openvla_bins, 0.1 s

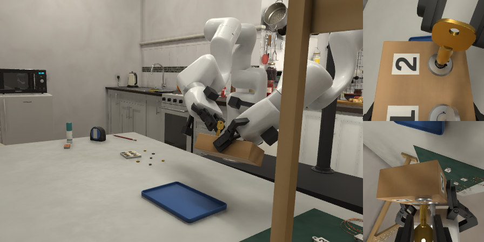R 90 8 821, 27 56 -78, 79 34 51, 21. L 118 69 743, -72 65 25, 56 32 77, 80. Camera 325, 3 -99 -15

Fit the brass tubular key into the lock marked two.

128 129 127 128 128 128 1 128 128 128 128 128 128 200
